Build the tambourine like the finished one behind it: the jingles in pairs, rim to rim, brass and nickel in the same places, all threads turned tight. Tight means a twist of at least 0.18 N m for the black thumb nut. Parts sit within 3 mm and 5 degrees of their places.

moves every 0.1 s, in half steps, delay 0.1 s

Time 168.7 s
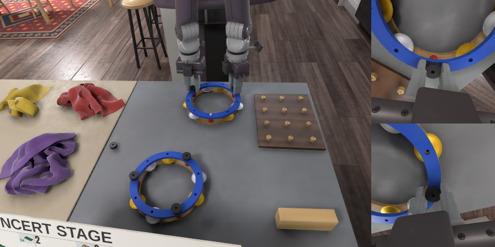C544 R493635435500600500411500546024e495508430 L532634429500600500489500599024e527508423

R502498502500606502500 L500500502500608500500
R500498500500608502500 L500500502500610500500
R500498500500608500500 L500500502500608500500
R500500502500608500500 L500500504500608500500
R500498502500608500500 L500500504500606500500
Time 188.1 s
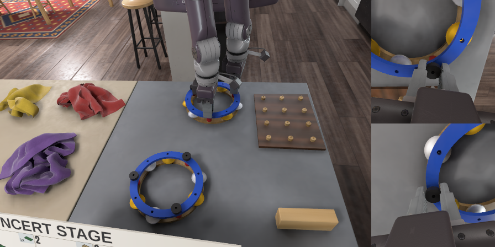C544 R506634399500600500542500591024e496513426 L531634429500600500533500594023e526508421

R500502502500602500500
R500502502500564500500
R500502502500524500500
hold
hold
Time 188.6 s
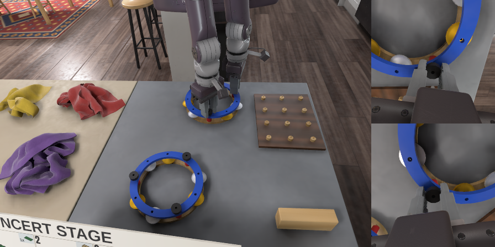C544 R506634399500600500580500560024e496513426 L531634429500600500533500594023e526508421

R500502500500500500510
R500502500500500500508
R500502502
hold
R500498502500494500500
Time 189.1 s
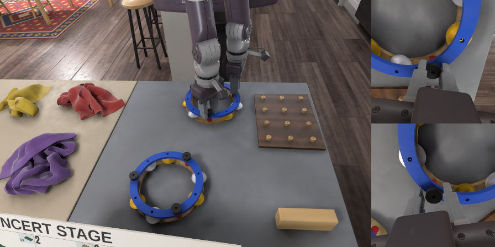C544 R506635399500600500580500561032e496513425 L532634429500600500533500594023e526508421

R500498502500454500500
R500498500500414500500
R500498500500396500500
R500498502500392500500
R500498502500392498500
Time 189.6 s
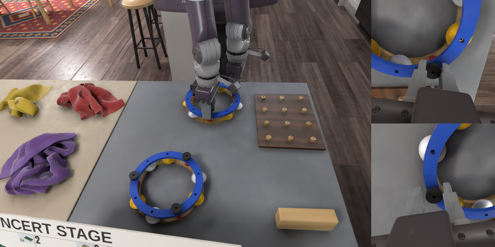C544 R506635399499600500517500599032e497513425 L531634429500600500533500594023e526508421

R500498502500392498500
R500498502500394500500
R500498502500392500500
R500498502500392500500
R500498502500392500500
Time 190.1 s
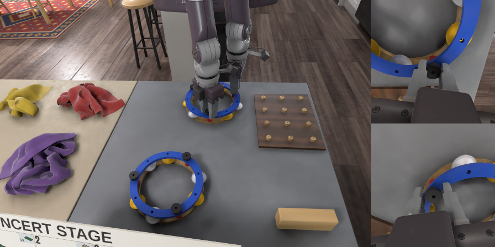C544 R506635399500600500424500566032e496513425 L531634429500600500533500594023e526508421

R500498502500392500500
R500498502500392500500
R500498500500394500500
R500498500500394500500
R498498502500392500500
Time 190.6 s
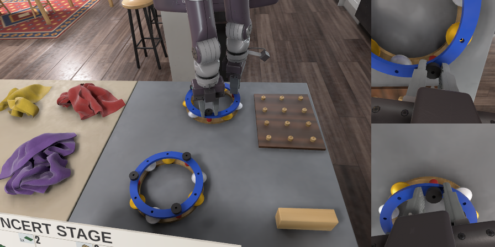C544 R506634399500600500405500469032e496513425 L531634429500600500533500594023e526508421

R498498502500392500500
R500498502500392500500
R500498502500394500500
R500498502500392500500
R500498502500392500500
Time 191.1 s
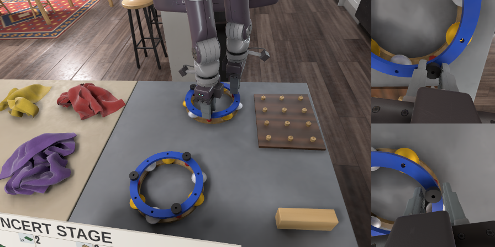C544 R506634399500600500478500403032e496513425 L531634429500600500533500594023e526508421

R500500502498392500500
R500500502498392500500
R500498502500392500500
R500498500500394500500
R500498500500392500500
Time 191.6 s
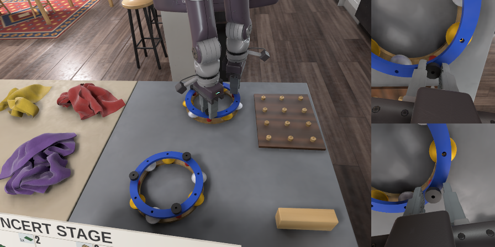C544 R506634399500600500572500430032e497513425 L531634429500600500533500594023e526508421

R500498502500392500500
R498498502500392500500
R498498502500400500500
R500498502500438500500
R500498502500478500500
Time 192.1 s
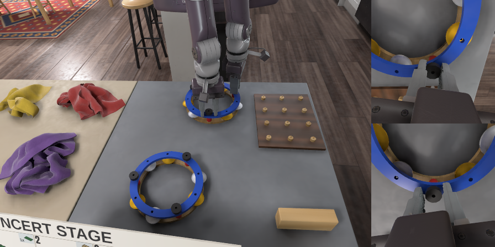C544 R506634399500600500599500511032e497512425 L531634429500600500533500594023e526508421

hold
R500498502500500500480
hold
hold
hold
R500498502500508500500
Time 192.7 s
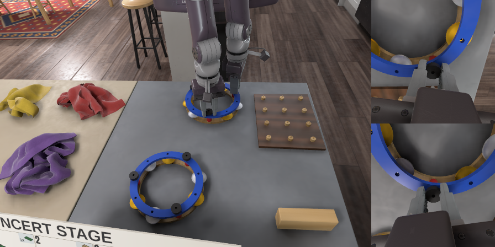C544 R506634399500600500599500513024e497512425 L532634429500600500533500594023e526508421

R500498502500546500500
R500498502500588500500
R500498502498606500500
R500498502498608500500
R500498502500608500500
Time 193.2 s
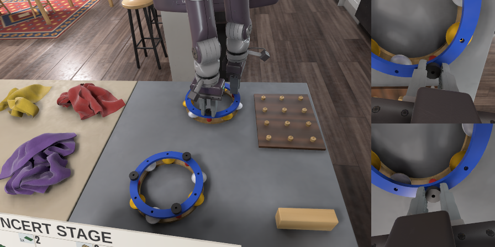C544 R506634399500600500587500450024e497512425 L532634429500600500533500594023e526508421

R500498502500608500500
R500498502500608500500
R500498502500608500500
R500498502498608500500
R500498500498608500500
